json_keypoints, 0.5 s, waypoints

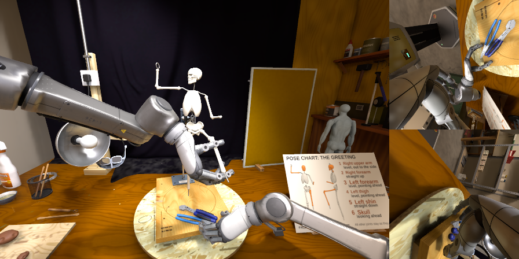R 597 -75 72, 74 43 -52, -60 77 -21, 78, tips 11 4 133, 25 99 135, -4 97 135, -16 97 132. L 544 -76 328, 31 -91 -29, 65 -2 76, 68, tips 8 19 130, 25 -83 136, 5 -47 124, -18 -72 137. Base. Head 0 15. Camera 137 -1 544, 97 0 -25, 0 -100 0
{"right": {"points": [508.7, -127.2, 134.5, 626.6, -112.9, 82.5, 567.5, -37.8, 61.5], "thumb": [10.9, 3.6, 133.4], "index": [24.6, 98.5, 134.9], "middle": [-3.9, 96.8, 135.0], "ring": [-16.5, 96.7, 131.7]}, "left": {"points": [507.2, 32.3, 363.6, 572.7, -77.4, 361.5, 515.5, -75.3, 295.1], "thumb": [7.6, 19.0, 129.6], "index": [24.7, -83.3, 135.6], "middle": [5.4, -46.6, 123.9], "ring": [-17.9, -71.6, 136.6]}, "base": [0.0, 0.0, 0.000], "head": [-0.001, 0.262]}

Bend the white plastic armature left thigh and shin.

{"right": {"points": [511.4, -125.5, 119.1, 629.0, -114.2, 65.7, 569.6, -41.0, 39.9], "thumb": [10.9, 3.7, 133.4], "middle": [22.6, 95.9, 135.3], "ring": [-14.8, 99.2, 131.4]}, "left": {"points": [517.0, 35.8, 337.5, 577.8, -73.5, 327.7, 526.9, -72.9, 275.8], "thumb": [15.0, -23.4, 138.1], "index": [24.7, -83.0, 134.8], "ring": [-18.5, -68.0, 136.1]}, "base": [0.1, 0.0, 0.000]}
